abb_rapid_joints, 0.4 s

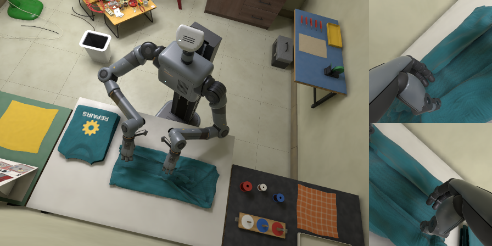R joints 54 42 -67 109 37 -66 56, 570 8 69, -3 0 -100, 91 41 -3, 37, tips 17 20 123, 26 73 124, 6 74 125, -15 73 121. L joints 5 34 -24 129 6 -94 52, 497 225 68, -3 0 -100, -96 -28 3, 37, tips 17 -20 123, 26 -73 125, 6 -73 125, -15 -73 121. Torso joints 623. Base. Camera 728 310 1324, -38 -12 -92, -56 82 13
T_ROB_R: MoveAbsJ [54.5,41.9,-67.3,108.8,36.9,-66.2,56.5], vmax, fine, tool0;
T_ROB_R: g_MoveTo 36.9;
T_ROB_R: Set_thumb [17.1,20.1,123.5];
T_ROB_R: Set_index [25.9,73.1,124.3];
T_ROB_R: Set_middle [5.6,73.8,124.7];
T_ROB_R: Set_ring [-15.0,73.5,120.6];
T_ROB_L: MoveAbsJ [4.9,33.5,-23.9,128.6,5.5,-93.5,52.1], vmax, fine, tool0;
T_ROB_L: g_MoveTo 37.2;
T_ROB_L: Set_thumb [17.1,-19.7,123.4];
T_ROB_L: Set_index [25.9,-73.3,124.6];
T_ROB_L: Set_middle [5.6,-73.4,124.7];
T_ROB_L: Set_ring [-14.9,-73.2,121.0];
Set_torso [622.6];
Set_base [0.0,0.0,0.0];

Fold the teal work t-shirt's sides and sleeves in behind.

T_ROB_R: MoveAbsJ [53.7,42.5,-67.4,110.8,38.0,-67.9,56.9], vmax, fine, tool0;
T_ROB_R: Set_thumb [17.0,19.8,123.4];
T_ROB_R: Set_index [25.8,73.5,124.7];
T_ROB_R: Set_middle [5.6,73.8,124.6];
T_ROB_R: Set_ring [-14.6,73.5,120.6];
T_ROB_L: MoveAbsJ [4.2,33.0,-24.2,129.6,6.3,-95.4,52.2], vmax, fine, tool0;
T_ROB_L: g_MoveTo 37.5;
T_ROB_L: Set_thumb [17.0,-19.8,123.4];
T_ROB_L: Set_index [26.1,-73.8,124.5];
T_ROB_L: Set_middle [5.6,-73.6,124.7];
T_ROB_L: Set_ring [-15.3,-73.1,120.9];
